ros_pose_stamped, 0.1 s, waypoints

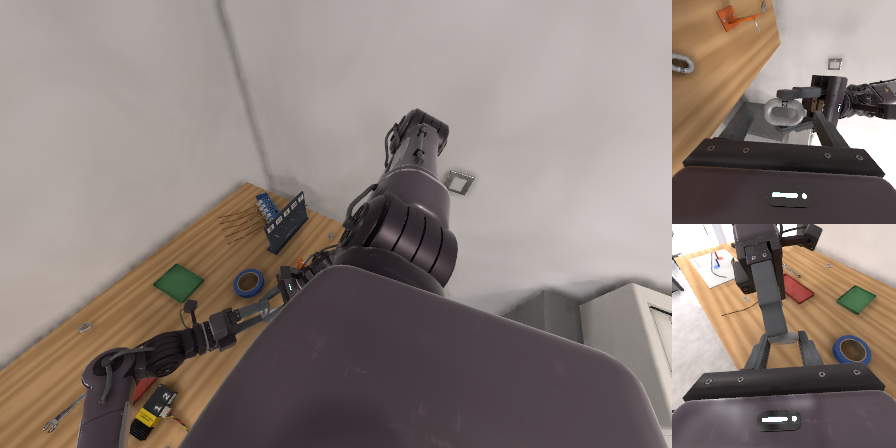R 336 -208 227, 62 59 -53, 71 -70 6, 40. L 343 -194 230, -51 -77 -37, -32 -23 92, 85. Base. Camera 83 -75 838, 24 -60 -76, -93 -37 0
right_pose: {position: {x: 0.3363, y: -0.2078, z: 0.2268}, orientation: {x: -0.799, y: -0.353, z: -0.459, w: 0.164}}
right_gripper: {position: 0.0402}
left_pose: {position: {x: 0.3428, y: -0.1940, z: 0.2300}, orientation: {x: 0.774, y: -0.295, z: -0.122, w: 0.547}}
left_gripper: {position: 0.0849}
base: {forward: 0.0000, left: 0.0000, turn_left: 0.000}

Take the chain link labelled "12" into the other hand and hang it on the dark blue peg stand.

right_pose: {position: {x: 0.3528, y: -0.2399, z: 0.2215}, orientation: {x: -0.826, y: -0.310, z: -0.448, w: 0.146}}
right_gripper: {position: 0.0260}
left_pose: {position: {x: 0.3534, y: -0.1776, z: 0.2373}, orientation: {x: 0.774, y: -0.298, z: -0.120, w: 0.545}}
base: {forward: 0.0000, left: -0.0003, turn_left: 0.000}
